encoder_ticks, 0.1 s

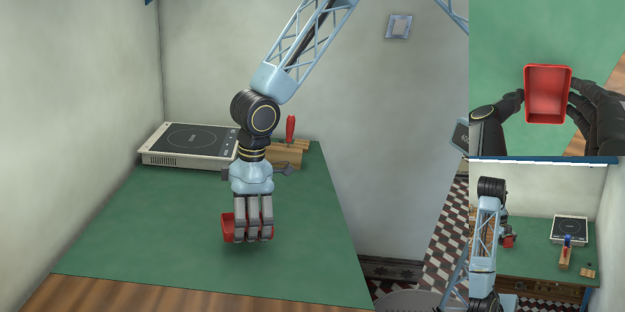R joints 4 48 17 100 -22 35 -75, 738 100 75, 0 0 -100, -18 98 0, 76, tips 0 -52 176, 30 48 178, 0 48 178, -30 48 178. Torso joints 562. Base. Camera 770 744 557, 1 -90 -43, -100 -3 4
2090,2595,2236,3181,1801,2450,1195,76,0,-52,176,30,48,178,0,48,178,-30,48,178,562,0,0,2048

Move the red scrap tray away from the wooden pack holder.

2039,2570,2226,3237,1800,2421,1253,61,0,-45,175,30,44,178,0,44,178,-30,44,178,562,0,0,2048
